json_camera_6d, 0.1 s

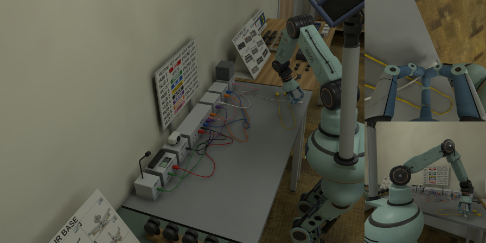R 654 -111 2140, 46 81 36, 10 35 -93, 1, tips 0 -9 132, 6 4 128, -8 7 133. Base. Camera 1977, -9 -83 -55
{"arm": {"position": [0.654, -0.111, 2.140], "rotation": [0.883, -0.462, -0.085, 0.096, 0.354, -0.930], "gripper": 0.001, "thumb": [0.000, -0.009, 0.132], "index": [0.006, 0.004, 0.128], "middle": [-0.008, 0.007, 0.133]}, "base": [0.000, 0.000, 0.000]}

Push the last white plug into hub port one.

{"arm": {"position": [0.653, -0.115, 2.138], "rotation": [0.882, -0.463, -0.085, 0.095, 0.353, -0.931], "gripper": 0.000, "thumb": [0.000, -0.002, 0.128], "index": [0.004, 0.003, 0.127], "middle": [0.001, -0.001, 0.125]}, "base": [0.000, 0.000, 0.000]}
